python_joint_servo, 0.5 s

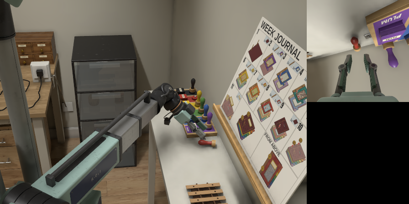R joints -69 90 114 114 -47 -77 -95, 466 631 923, 75 -5 -66, 14 99 8, 34. Torso joints 588. Base. Camera 402 -551 1788, -10 84 -53, 99 14 3
arm.servo_j([-1.204, 1.566, 0.114, 0.114, -0.822, -1.345, -1.659])
arm.gripper.move(0.034)
torso.move(0.588)
base.move(0.000, 0.000, 0.000)

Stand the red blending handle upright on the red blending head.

arm.servo_j([-1.208, 1.528, 0.111, 0.111, -0.860, -1.317, -1.731])
